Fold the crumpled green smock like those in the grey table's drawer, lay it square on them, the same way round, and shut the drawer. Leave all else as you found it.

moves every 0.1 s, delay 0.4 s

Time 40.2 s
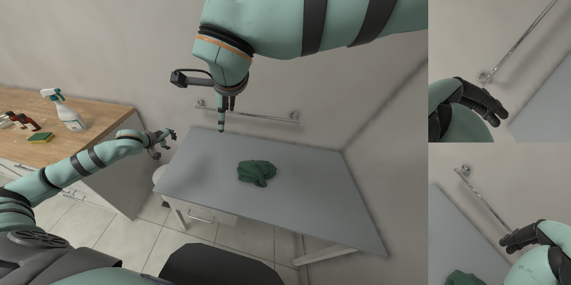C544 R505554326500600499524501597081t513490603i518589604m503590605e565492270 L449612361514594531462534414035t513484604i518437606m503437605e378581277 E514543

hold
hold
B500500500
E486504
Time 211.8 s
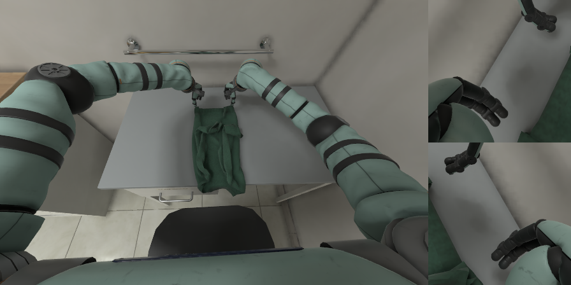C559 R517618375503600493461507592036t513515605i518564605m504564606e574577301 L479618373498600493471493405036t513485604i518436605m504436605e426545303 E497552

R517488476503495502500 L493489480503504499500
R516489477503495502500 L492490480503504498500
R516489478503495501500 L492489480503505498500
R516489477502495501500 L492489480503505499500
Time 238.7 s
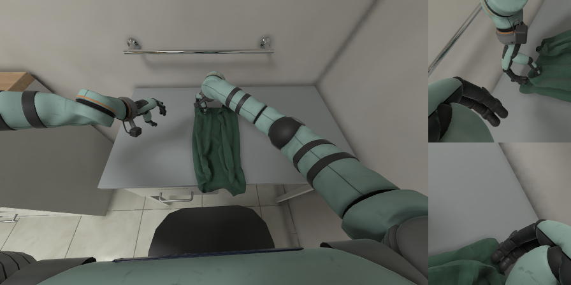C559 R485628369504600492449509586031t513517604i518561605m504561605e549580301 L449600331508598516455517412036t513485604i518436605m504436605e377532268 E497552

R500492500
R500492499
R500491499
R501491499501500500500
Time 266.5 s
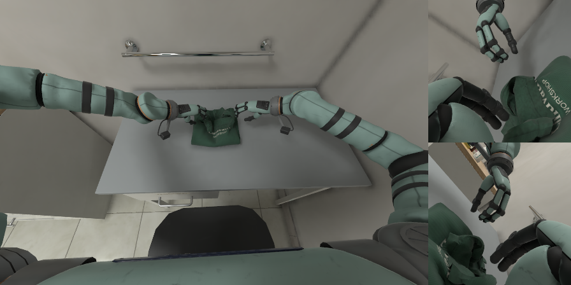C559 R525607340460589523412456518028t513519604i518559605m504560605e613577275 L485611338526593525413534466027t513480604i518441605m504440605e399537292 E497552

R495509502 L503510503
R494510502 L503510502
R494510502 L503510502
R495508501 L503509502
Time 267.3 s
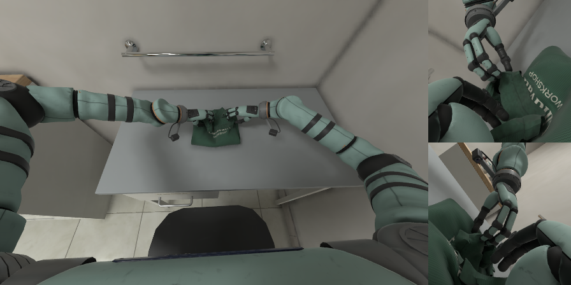C559 R518616343456587523412453509028t513519604i518559605m504560605e605586277 L490621342529592527411536472027t513480604i518441605m504440605e403549295 E497552

hold
hold
R500498500 L500498500
R500498501 L501498501
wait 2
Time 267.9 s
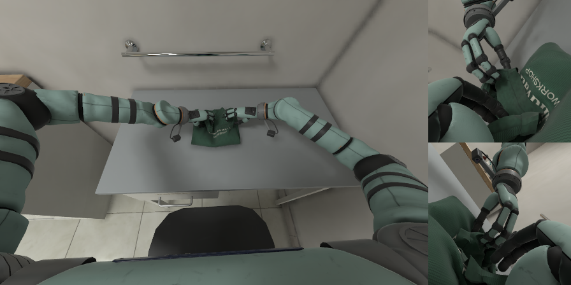C559 R517618343456587523412453509028t513519604i518559605m504560605e604587277 L491622342529592527411536472027t513480604i518441605m504440605e403551295 E497552

hold
R499500499500501499500t500504500i500497500m500496500 L499498498t500496500i500504500m500505500
R498502499 L499497498
Ri500497500m500496500 L499497498m500505500
Rt500503500i500497500m500495500 Lt500497500i500504500m500505500
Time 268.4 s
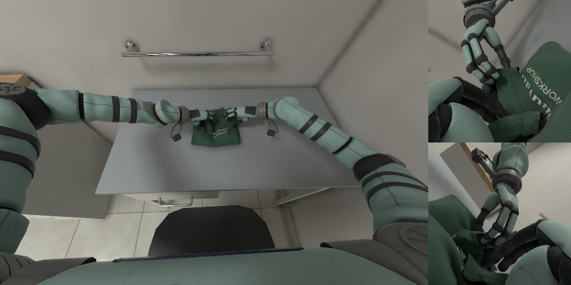C559 R518618344456587523412453509028t513519604i518559605m504560605e604587278 L491622343529592527411536472027t513480604i518441605m504440605e404551295 E497552

Rt500503500i500497500 Lt500497500i500504500m500505500
Ri500497500m500495500 Lm500505500
Rt500503500i500497500m500495500 Lt500497500i500504500m500505500
Rt500503500i500497500m500495500 Lt500497500i500504500m500505500
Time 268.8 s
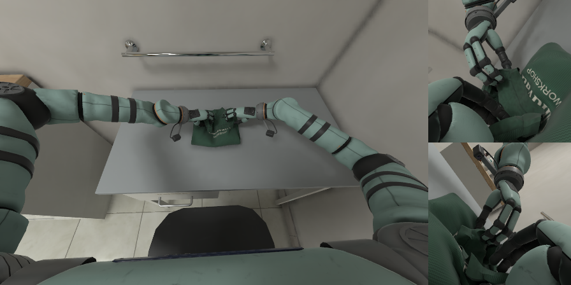C559 R517619344457587523412454510021t513523604i518557605m504556605e603587278 L491622343529592527411536472020t513477604i518444605m504445605e404551295 E497552

Rt500503500i500497500m500495500 Lt500497500i500504500m500505500
Rt500503500i500496500m500495500 Lt500497500i500504500m500505500
Rt500503500m500495500 Lt500496500i500504500m500505500
Rt500503500i500496500m500495500 Li500504500m500505500
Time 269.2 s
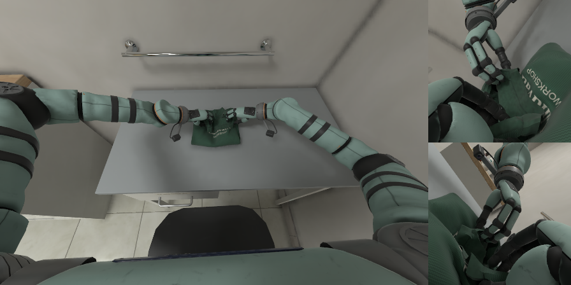C559 R517619344457587523412454510014t513525604i518553605m504551605e603587278 L491622343529592527411536472012t513474604i518448605m504451605e403551295 E497552

Rt500503500i500496500m500495500 Lt499496500i500505500m500506500
Rt500503501m500495500 Lt500495500i500505500
Rt500504500i500496500 Li500506499
Rt500505500i500496500m500496499 Lt500495499i500506498
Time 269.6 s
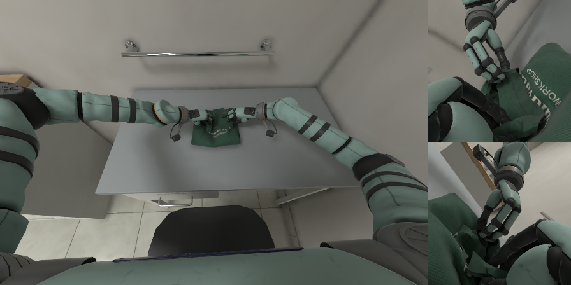C559 R517619344457587523412454510006t513529604i518549605m504545605e603587278 L491622343529592527411536472004t513471604i518453605m504456606e403551295 E497552

Rt500507500i500495500m500497499 Lt501486496i499508497m500506497
Rt500505500i500494499 Lt502476490i498514493m501510494
Rt500503499i500493498 Lt504468484i498519490m502513492
Rt500512496i499493498m500495497
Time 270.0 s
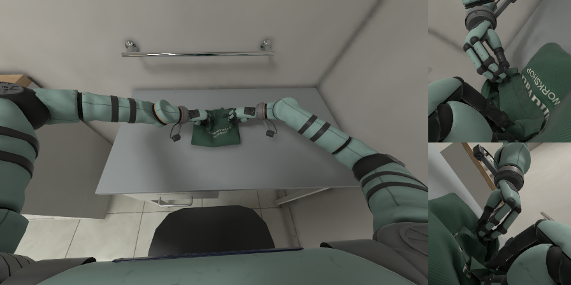C559 R517619344457587523412454510000t513530605i518546605m504541606e603587278 L491622343529592527411536472000t513471606i518456606m503459607e403551295 E497552

Rt501524491i498487495m501491495 L500499499499500500500i497520490
R500495501497501499500t503534485i497482491m501488493 L498495501497499499500
R500491504492502498500t504536483i498480490 L496489503494499498500
R500489505490503498500e498482515 L494487505492499498500
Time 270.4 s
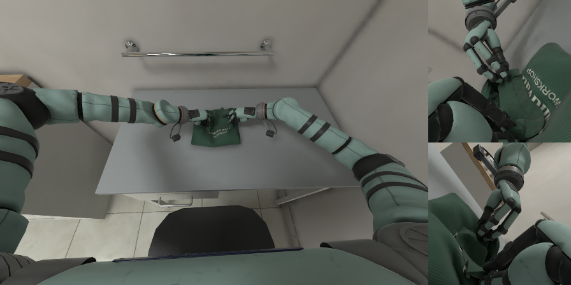C559 R517619344457587523412454510000t513530606i518543606m503541607e603587278 L491622343529592527411536472000t513470605i519457606m503460607e403551295 E497552

R500488505490503498500m500487492 L493486505491499498500
R500488506490503497500 L494486505491500498500
R500488506490503497500 L495487505491500498500e500498500
R500488506490502497500 L495486505491499497500e500498500
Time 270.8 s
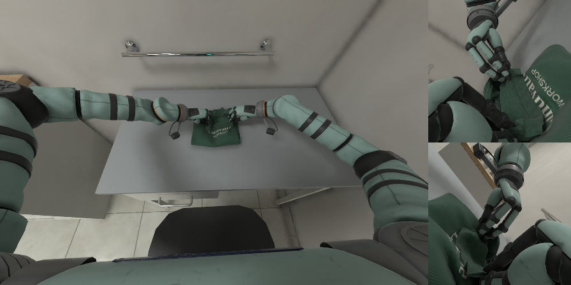C559 R517617345459589519411456514000t513531606i518542606m504541607e603585280 L490620343530593522412536469000t513469605i518457606m502460606e403549295 E497552

R500488506490502498500 L494487505492499497500e501497501
R500492508494502499500 L494490507494499498500e502500501
R500497511498501499500 L494495511
R500499513 L494498513
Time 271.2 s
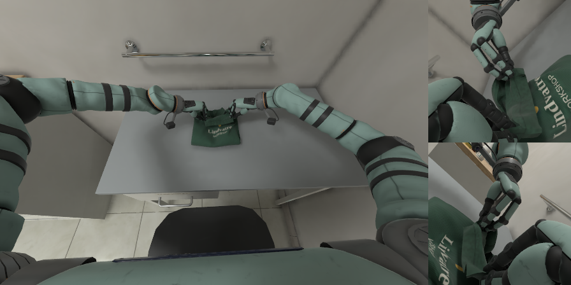C559 R518613347463593506411462525000t513531606i518542606m504541607e603577286 L488615346533594509413534464000t513469605i518457606m502460606e403546295 E497552

R501501514 L494499513
R501501514 L494498513
R501500513 L494499513
R500502511497501500500 L496502511498500500500
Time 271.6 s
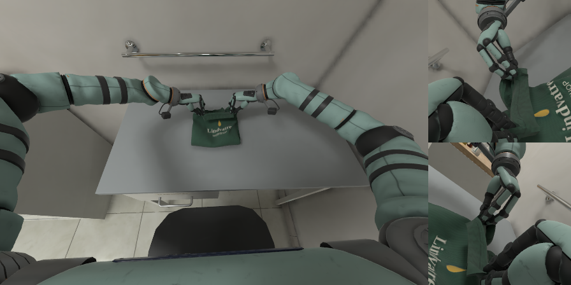C559 R518610351465594498411467530000t513531606i518542606m504541607e600574290 L485611350535593501415533460000t513469605i518457606m502460606e404545295 E497552

R500506509493501499500 L498505508493500500500
R500508507490500499500 L498508507490499500500
R500508506490500499500 L498509507490499500500
R500508506490501499500 L498508507490499500500
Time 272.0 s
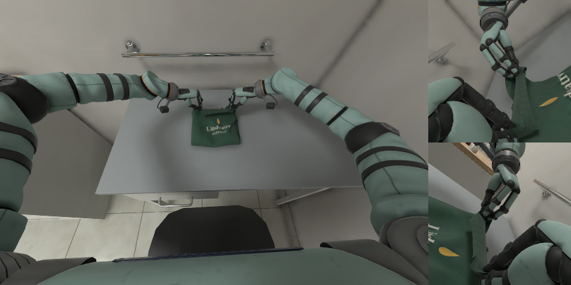C559 R518611358465594497411467530000t513532606i518542606m504541607e595575293 L483611356536593501415533460000t513469605i518457606m502460606e406547296 E497552

R500508507490501499500 L498508506490499500500
R500508507490501499500 L498508506490500500500
R500508506490501499500 L498508506490500500500
R499505503493500499500 L499505503493499500500
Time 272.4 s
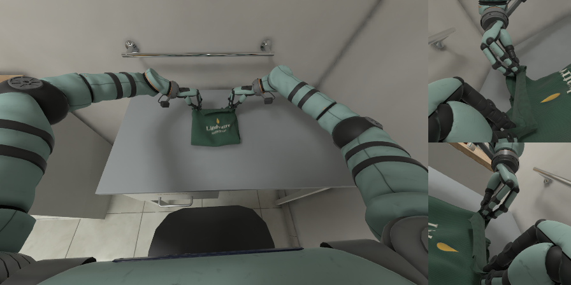C559 R518615361466593485410472535000t513532606i518542606m504541607e587574297 L482615359536593488415528455000t513469605i518457606m502460606e412551299 E497552

R499501500497500499500 L500501500
R500498498
hold
hold
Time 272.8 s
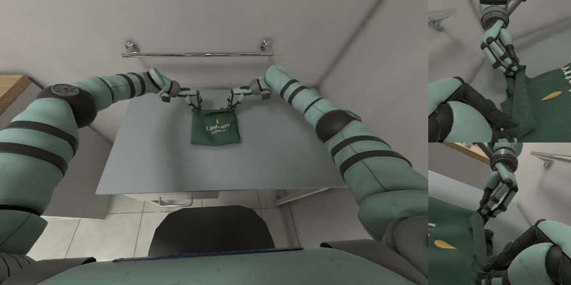C559 R518620364466589470411479540000t513532606i518542606m504541607e576573302 L481620362536589474415520451000t513469605i518457606m502460606e423557301 E497552

L499498498
hold
hold
hold
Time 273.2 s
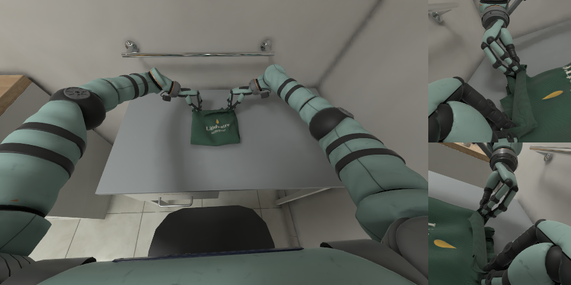C559 R518620365467588468411481540000t513532606i518542606m504541607e573573303 L481620363537589472416519450000t513469605i518457606m502460606e425558301 E497552

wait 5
R500498498500504496500 L500498498499497504500
R500499498499508492500 L501499498497493508500
R501499498498509491500 L501498498497491509500
R501499499497508491500 L501498499497491509500
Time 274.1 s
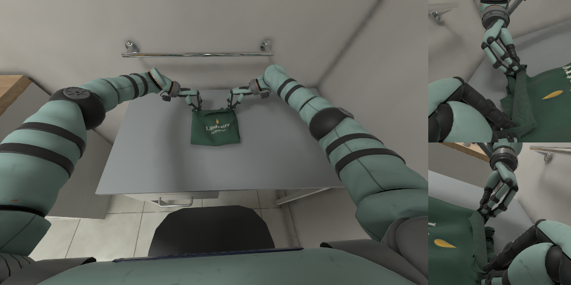C559 R518620365467589468411481540000t513532606i518542606m504541607e573573303 L481620363537589472416519450000t513469605i518457606m502460606e425558301 E497552

R500499499497508491500 L500499499497491509500
R500499499498509490500 L500499499497492509500
R500499499498509490500 L500499499497492509500
R500499499498509491500 L501499499497491509500
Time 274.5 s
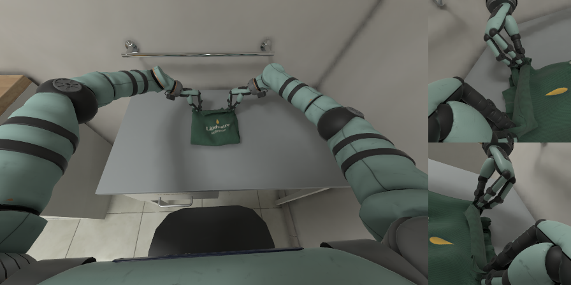C559 R518621365473591469414492550000t513532606i518542606m504541607e578572302 L482621363530591472420508441000t513469605i518457606m502460606e424553302 E497552

R501498499498509491500 L501499499496491509500
R501499499498508491500 L501499499496492509500
R500499500498508491500 L501498499497492509500
R500499500498509490500 L500499499497492509500
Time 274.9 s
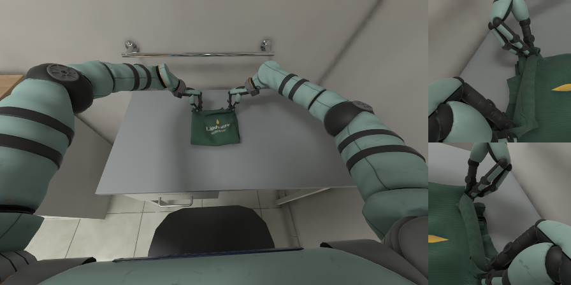C559 R519621365482593468421506561000t514532606i518543606m504541607e580568302 L482621363521593470428494431000t513469605i518457606m502460607e426546303 E497552

R500499499498509490500 L500499499497491509500
R500499499498508491500 L500499499497491510500
R501500499498508491500 L500499499497492510500
R501500499498509490500 L501499500497492509500
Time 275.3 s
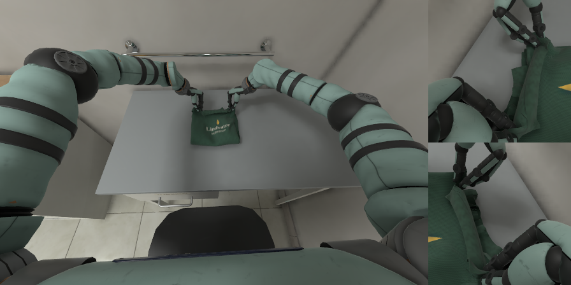C559 R519622365491594467432519571000t514532606i518543606m504540606e580563304 L482622363513594467440481423000t512469605i518457606m502460607e432540303 E497552

R500499499498509490500 L501499500497492509500
R500500500498508491500 L500500499498492509500
R500502500498504494500 L499502499499495505500
R500505500 L499504499
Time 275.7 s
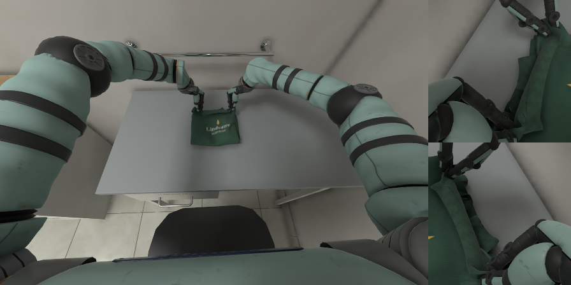C559 R519622366499593464446530579000t513533606i518543606m504540606e577559306 L482622364504593463454469417000t512468605i518457606m502460607e441536304 E497552

R500505500 L499506499
R500505500 L499506499
R500503499 L498503499
hold
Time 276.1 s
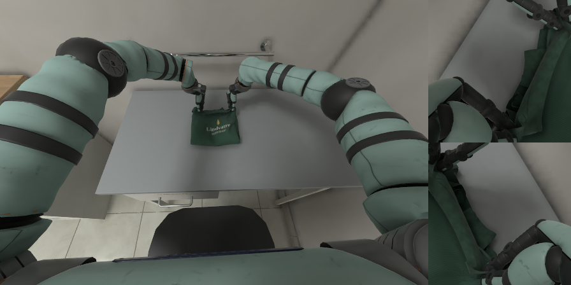C559 R519623366505592461457537582000t514533606i518543606m504540606e572556307 L483623364499592461465463414000t512469605i518457606m502460607e448536303 E497552

L499499498
hold
Rt503533484i498480490m501489493 L499499498499501500500t504471486m502511493
R501500499t502523490i499489495m500495496 L498500498t503479490i499512494m502505495
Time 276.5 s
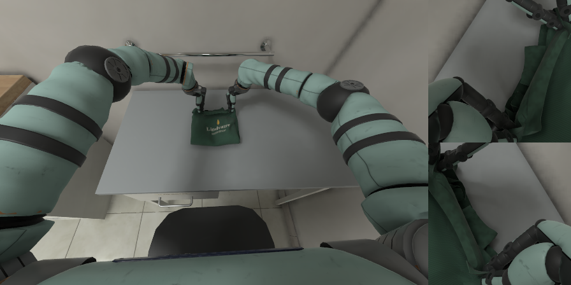C559 R519625367505592461457537582000t514533606i518543606m504540606e571558307 L483625365499592461465463414000t512469605i518457606m502460607e449539303 E497552

Rt500505496i500502498m500509500 Lt501496497i500498498m500490500
R500500498t499490499i499512500m500514500 L498500498499500500500t500508499i499487500m500488499
Rt499488499i499515500m501513500 Lt499511500i497486500m499486499
R500499498500500501500t499486500i498513500m501512499 Lt499512501i498487500m500490499
R500498499t500493500i500505499m500506499 L500497498501500500500t499506501i499494500m500495500
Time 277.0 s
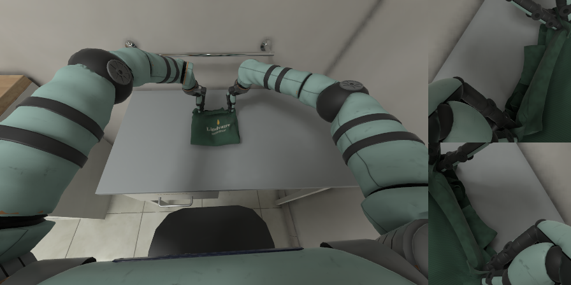C559 R519626367506592461457537582000t514533606i519544606m503540606e570558307 L482626365499592460465462414000t514468605i521457606m504458607e449540303 E497552

R499496501502498501500t500498500 L500496500503502499500i499499500
R499493503504496502500i500498500 L499494503504503498500i500501500
R500493504505496503500t500501500 L499494504504504498500t500499500
R500494505505496503500 L499494504505504498500
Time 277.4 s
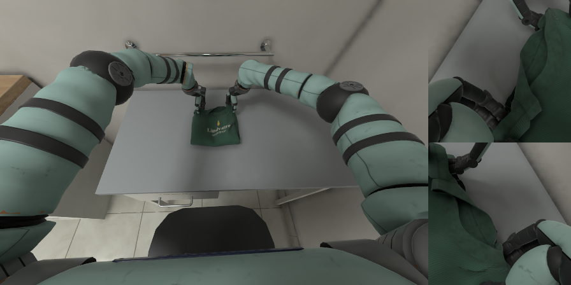C559 R520626367505592461457537582022t513522604i517558605m504556605e571558307 L482626365499591459465462415022t513478604i518443605m503444605e449541303 E497552

R499494505504496503500m500499500 L499494504505503497500
R499493504505497502500 L499492504505504497500
R500489501506497502500 L498490501506504498500
R501485499507496503500 L497486499507504498500
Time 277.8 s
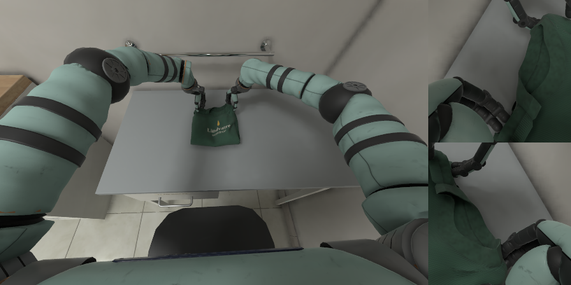C559 R520624369504594467451531582023t513522604i517557605m503557605e572558307 L482624367499594465460467414023t512479605i518443605m503443606e448540303 E497552

R502484498507496503500 L498483497508504498500
R502484498507496503500 L498483497508504498500
R502484498507496502500 L498484498508504498500
R503485497508496502500 L496485497507504498500
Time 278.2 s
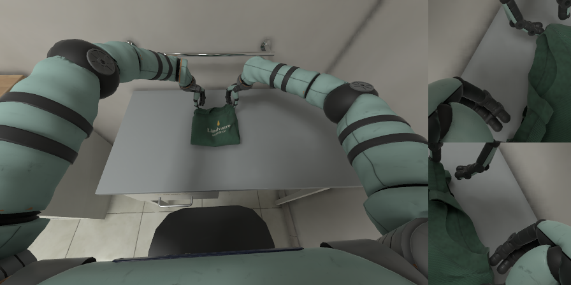C559 R520621371502597475446522581022t513522604i517556605m503556605e575558306 L482621369501596473454477414022t512478605i518443605m503443606e444537303 E497552

R509486489508497503500 L491487488507503498500
R515488479508499504500 L486487478509501498500
R518488474508500504500e536492482 L484487472509500497500
R518489473508500504500e534492480 L483488471508499497500
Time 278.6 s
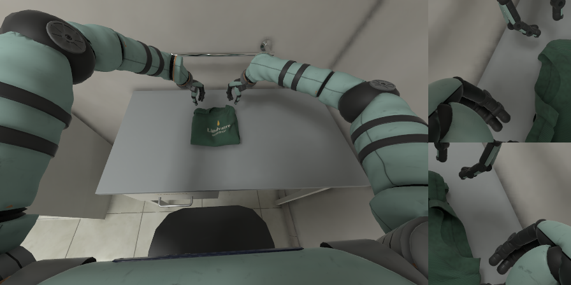C559 R520615371499599486440511579022t513522604i517556605m503556605e582556305 L481615369502599485448489415022t512478605i518443605m503443606e439529302 E497552

R517489474508500504500 L483489473508500497500e480481489
R518490475508500504500 L483490474508500497500e471488489
R517490476507500504500 L482490474508500497500e467494489
R517490476507500504500 L482490474508500497500e463497487
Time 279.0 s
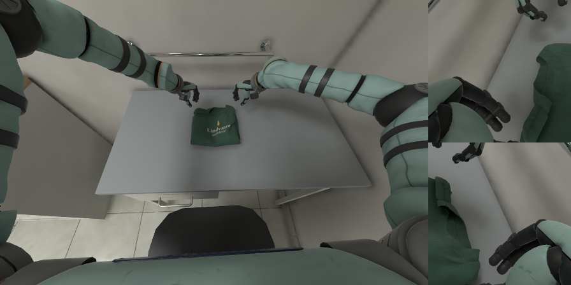C559 R527610363494600499438497579022t513522604i517556605m503556605e596552298 L475609361506600499447502415022t512478605i518443605m503443606e432516298 E497552

R518489475508500503500 L483489473508500497500e460501485
R516490476508500503500 L485490475508500497500e461506485
R509494485 L491494485e476506491
R502498495501500501500 L497497495
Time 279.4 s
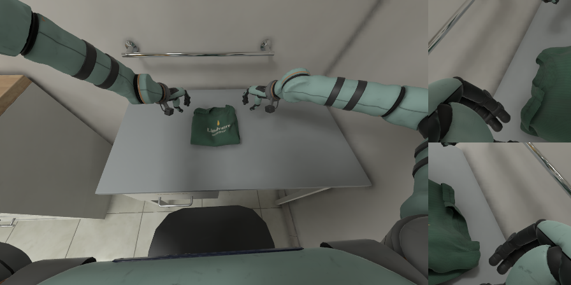C559 R535605353488599512439483578022t513522604i517556605m503556605e610550287 L467605350511599512448516416022t512478605i518443605m503443606e420508293 E497552

R500500500 L499500500500500500500
hold
hold
L507504502501496499500t500497500i500502500m500504499
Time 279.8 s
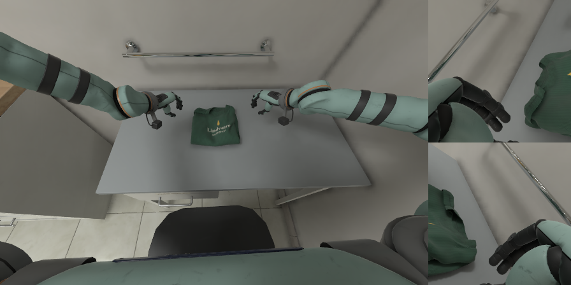C559 R541602346484597521440474576022t513522604i517556605m503556605e619549277 L463602342514597521448525418022t512478605i518443605m503443606e405510288 E497552

L514510506503491499500t500495500i500504500m500506499e513515515
L517512509503489499500t500495500i500504500m500506500e515520517
L517512509503490499500t500495500i500504500m500505500e514522516
L517512508504490499500t500495500i500504500m500504500e512524515
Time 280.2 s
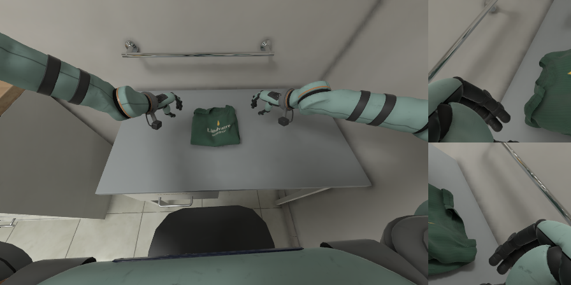C559 R541603346484597520440474576022t513522604i517556605m503556605e619549277 L463603343514597522449526418022t512478605i518443605m503443606e405510287 E497552

L516512507504490499500i500504500e511529514
L516512507504490499500i500501500m500501500e512529513
L516511508504489498500t501492497i500505498m500503499e514530512
L516513508503489498500t500498500i500501500m500501500e516529511
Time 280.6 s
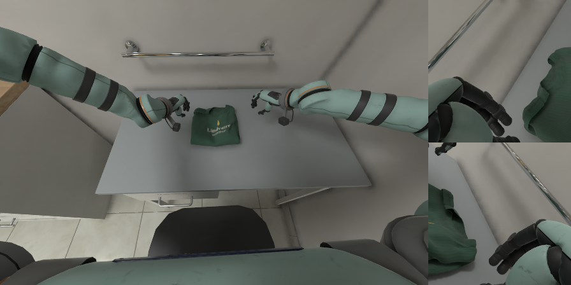C559 R540603346484597520440474576022t513522604i517556605m503556605e619549276 L470608347511595528463530412011t513472605i518448605m503450605e411517293 E497552

L515512508503491499500t500495498i500503499m500502499e519522509
L511511506502495499500t501493498i500504499m500502499
L506510504501498499500t500503501i500500501m500499501
L502510503
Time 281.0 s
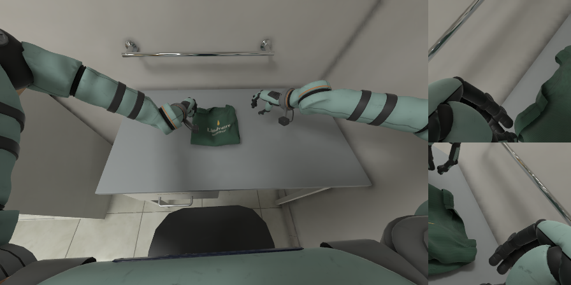C559 R541602346484597520440474576022t513522604i517556605m503556605e619549277 L478615351508594534479535409001t513467604i518452604m503453605e416529299 E497552

L501509504m500498501
R499498499 L502509504
L503510504
L503510504
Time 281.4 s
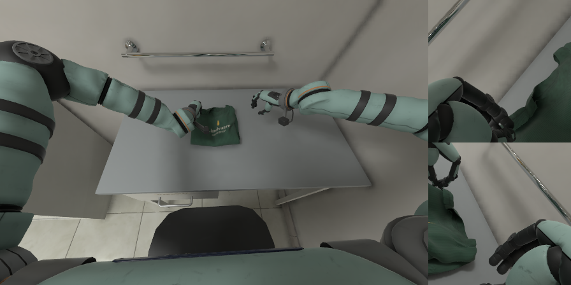C559 R540603346484597520440474576022t513522604i517556605m503556605e619549277 L482620354506593536486537408000t513465603i518453605m503454605e422537302 E497552

L502509504e508508502
L500504506
L499500508
L499498510
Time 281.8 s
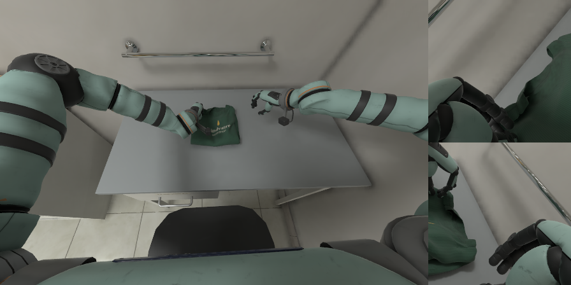C559 R541603346484597520440474576022t513522604i517556605m503556605e619549277 L483626357506593536486537408004t513469605i518452606m503452605e424542303 E497552

L499499510
L498498510
L498498509
L498499509
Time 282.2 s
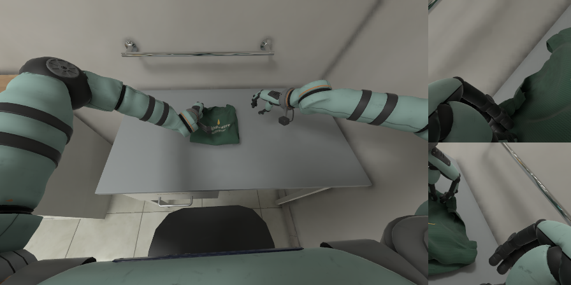C559 R541602346484597520440474576022t513522604i517556605m503556605e619549276 L484627360506593536486537408004t513469605i518452606m503452605e427544303 E497552

L498499510
L499498510t499500500e507501501
L499498509e508500501
L499498509
